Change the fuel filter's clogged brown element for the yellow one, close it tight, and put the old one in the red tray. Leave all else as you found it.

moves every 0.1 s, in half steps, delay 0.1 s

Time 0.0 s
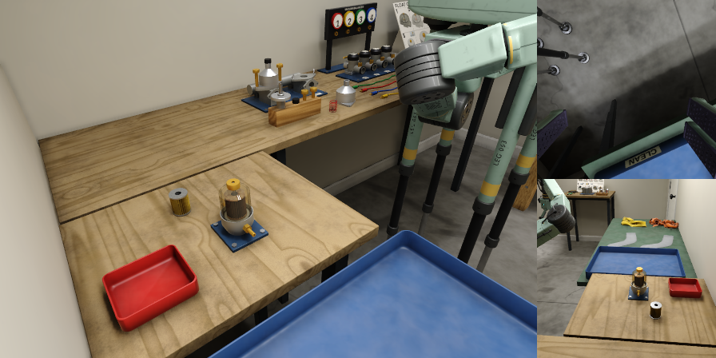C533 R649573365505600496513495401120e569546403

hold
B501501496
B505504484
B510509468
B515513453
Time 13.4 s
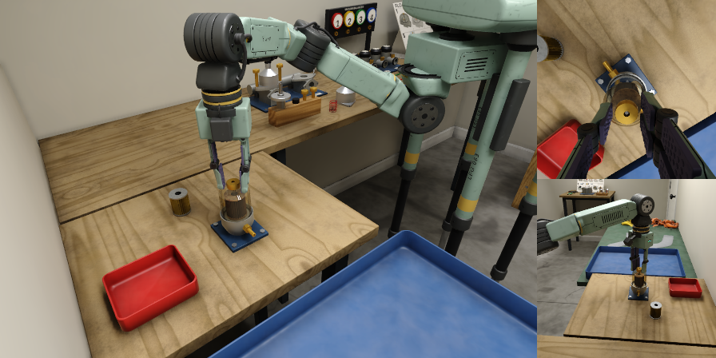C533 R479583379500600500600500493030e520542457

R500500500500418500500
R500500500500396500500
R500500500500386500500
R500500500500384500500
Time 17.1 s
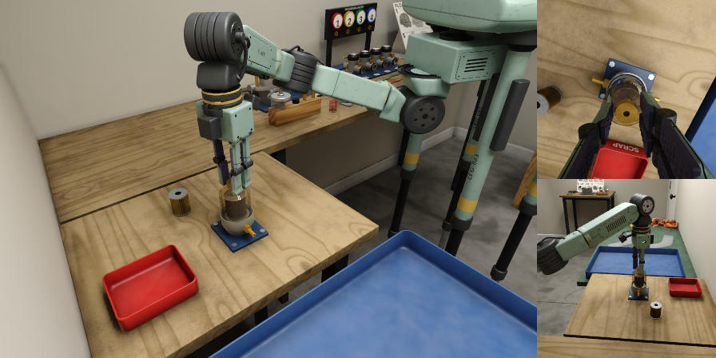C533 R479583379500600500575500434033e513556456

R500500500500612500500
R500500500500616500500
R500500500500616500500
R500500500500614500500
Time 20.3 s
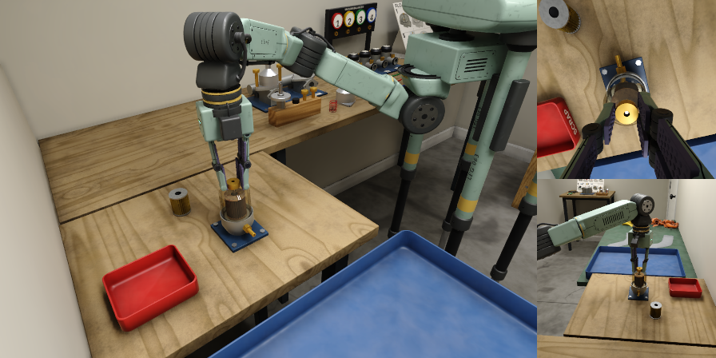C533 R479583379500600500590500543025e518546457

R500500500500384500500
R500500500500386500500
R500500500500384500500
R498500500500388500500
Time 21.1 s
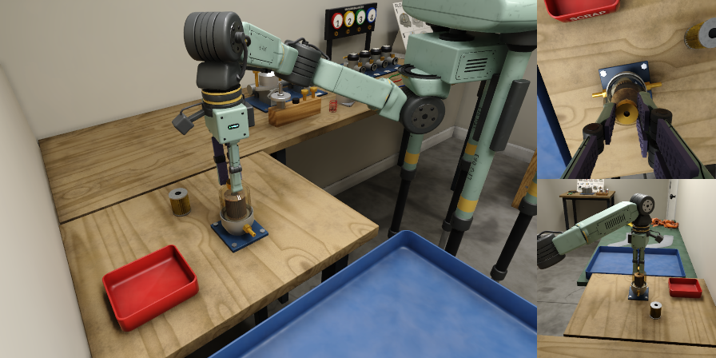C533 R479583379500600500449500586024e515552456

R498500500500386500500
R498500500500386500500
R498500500500386500500
R498500500500384500500
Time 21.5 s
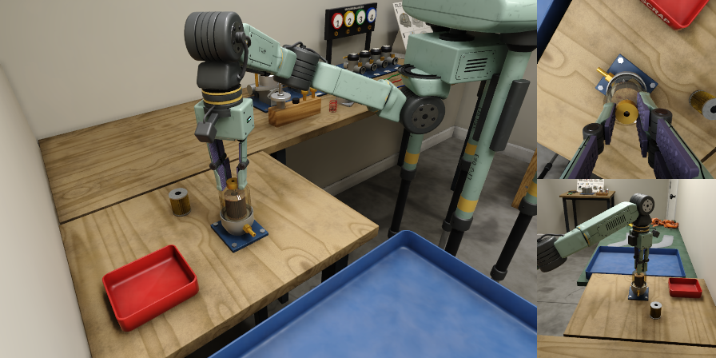C533 R479583379500600500402500522024e514554456

R498500500500384500500
R498500500500386500500e502492502
R498500500500388498500
R498500500500386498500
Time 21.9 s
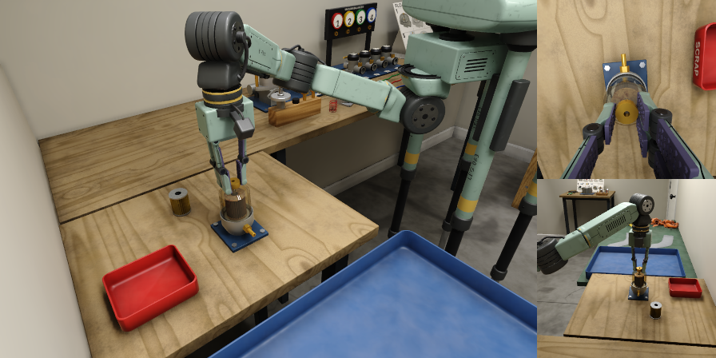C533 R479583380500600500418500442024e514555456

R498500498500386500500
R500500498500386500500
R500500498500386500500e504492502
R500500500500386500500
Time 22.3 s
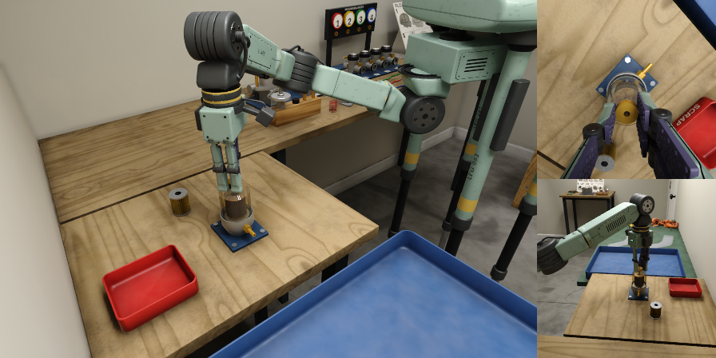C533 R479583380500600500487500401024e513556455

R500500500500386500500
R500500500500388500500
R500500500500404500500
R500500500500426500500
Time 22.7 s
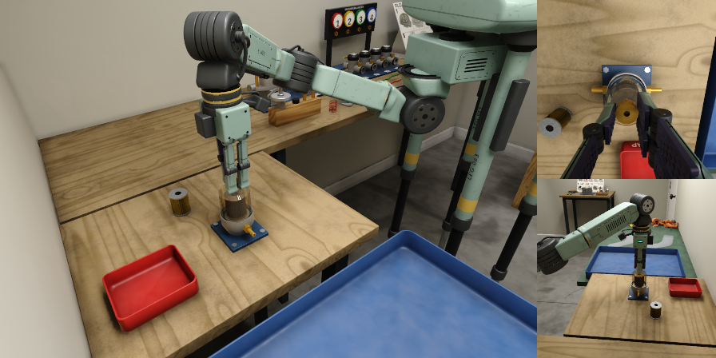C533 R479583379500600500564500424024e513556456

R500500500500458500500
R500500500500484500500
hold
hold
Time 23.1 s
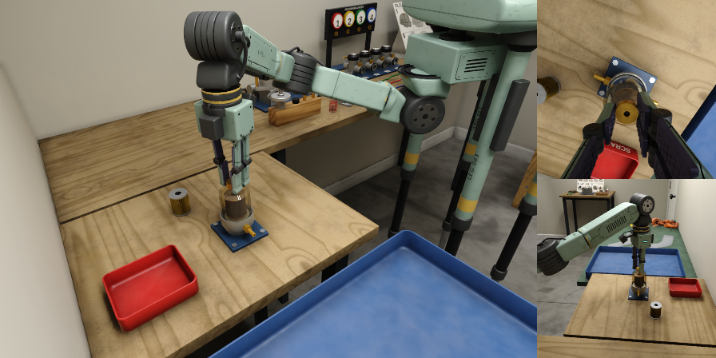C533 R479583379500600500587500450024e513557455

R500500500500528500510
R500500500500558500509
R500500500500586500500
R500500500500602500500
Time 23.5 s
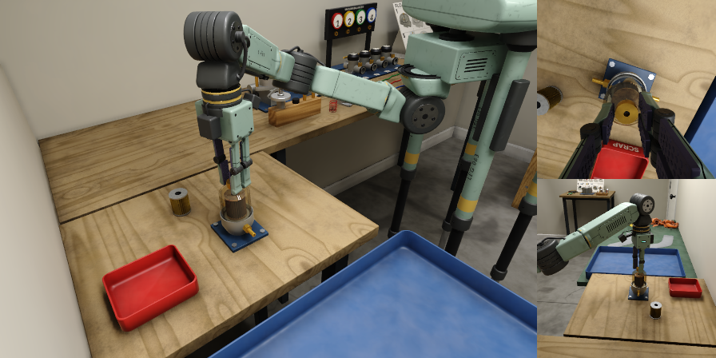C533 R479583379500600500575500434031e513556455

R500500500500612500500
R500500500500614500500
R500500500500614500500
R500500500500612500500
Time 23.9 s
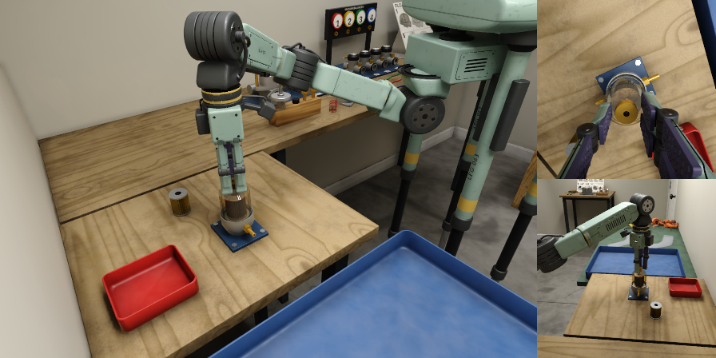C533 R479583379500600500506500400033e514554456

R500500500500614500500
R500500500500614500500
R500500500500616500500
R500500500500616500500
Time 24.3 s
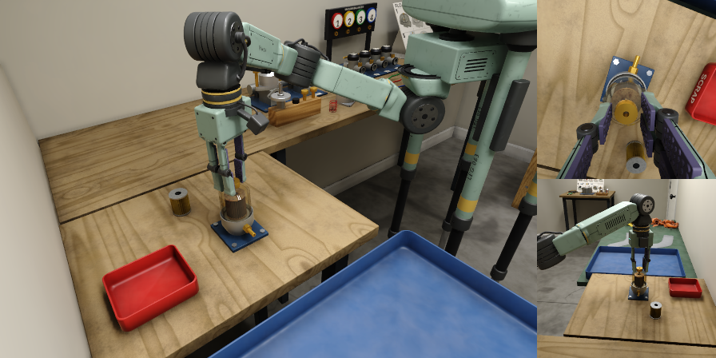C533 R479583379500600500432500427033e515551456

R500500500500616500500
R500500500500612500500
R500498500500614500500
R500500500500612500500
